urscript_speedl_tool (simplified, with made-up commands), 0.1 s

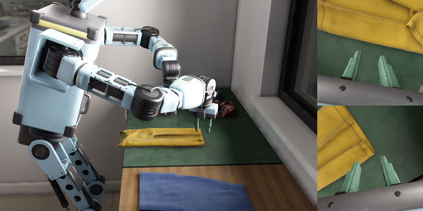R 187 647 1315, 4 99 13, 94 1 -35, 39. L 55 641 1487, 1 99 -14, -100 0 -5, 34. Base. Camera 1533, 0 38 93, 100 0 0

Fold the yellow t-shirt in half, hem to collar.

right: speedl(in_tool([0.016, 0.003, 0.018, 0.05, 0.02, -0.54]), a=5)
right: rq_move(166)
left: speedl(in_tool([0.025, -0.165, 0.020, 0.02, 0.08, 0.00]), a=5)
left: rq_move(169)
set_base([0.000, 0.000, 0.00])
